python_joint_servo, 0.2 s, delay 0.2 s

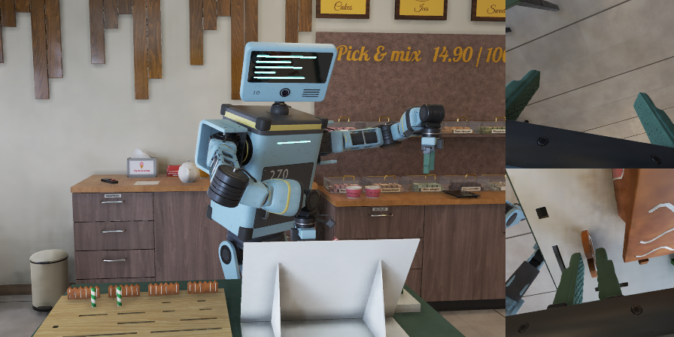R joints 89 39 -105 127 -114 79 38, 309 -137 879, 0 0 -100, 82 -58 0, 16. L joints 111 72 -78 102 97 -108 52, 415 431 1151, 0 -1 -100, -35 94 0, 110. Torso joints 494. Base. Camera 1323 -1241 1367, -75 65 -12, 66 76 0
right.servo_j([1.554, 0.674, -1.824, 2.218, -1.984, 1.371, 0.657])
right.gripper.move(0.016)
left.servo_j([1.933, 1.258, -1.355, 1.787, 1.695, -1.892, 0.914])
left.gripper.move(0.110)
torso.move(0.494)
base.move(0.000, 0.000, 0.000)

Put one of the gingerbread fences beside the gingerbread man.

right.servo_j([1.675, 0.716, -1.746, 2.294, -1.821, 1.442, 0.649])
left.servo_j([1.935, 1.258, -1.354, 1.787, 1.696, -1.894, 0.915])
